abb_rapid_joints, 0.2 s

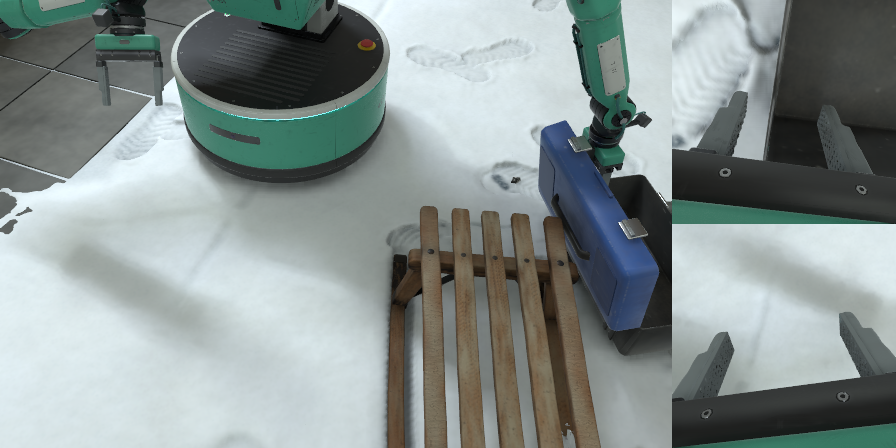R joints 61 38 -66 137 45 -95 59, 481 -84 401, 54 22 -81, 42 -91 3, 90. L joints -37 108 -67 82 40 18 -1, 70 842 153, -3 15 -99, 88 47 4, 60. Torso joints 40. Camera 1179 626 1076, -61 -24 -75, -37 93 1
T_ROB_R: MoveAbsJ [61.4,37.8,-65.9,136.7,44.8,-95.0,59.3], vmax, fine, tool0;
T_ROB_R: g_MoveTo 90.0;
T_ROB_L: MoveAbsJ [-36.6,108.1,-67.2,81.7,39.7,18.4,-0.6], vmax, fine, tool0;
T_ROB_L: g_MoveTo 60.1;
Set_torso [40.2];

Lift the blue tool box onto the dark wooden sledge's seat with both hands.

T_ROB_L: MoveAbsJ [-38.2,105.5,-65.1,79.6,38.4,17.3,0.6], vmax, fine, tool0;
